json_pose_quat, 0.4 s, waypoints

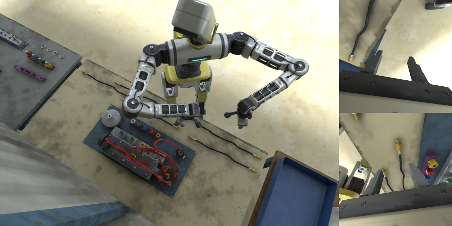R 307 -133 108, -19 -26 -95, 81 -59 0, 60. L 384 214 104, 6 19 -98, -96 29 0, 60. Base. Camera 695 -262 1176, -38 7 -92, 18 98 1
{"right": {"position": [0.307, -0.133, 0.108], "rotation": [0.074, 0.880, 0.446, -0.148], "gripper": 0.060}, "left": {"position": [0.384, 0.214, 0.104], "rotation": [0.080, -0.591, 0.801, 0.060], "gripper": 0.060}, "base": [0.000, 0.000, 0.000]}

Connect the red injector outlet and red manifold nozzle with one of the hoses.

{"right": {"position": [0.369, -0.087, 0.106], "rotation": [0.126, 0.857, 0.432, -0.251]}, "left": {"position": [0.542, 0.225, 0.116], "rotation": [0.221, -0.474, 0.843, 0.125]}}
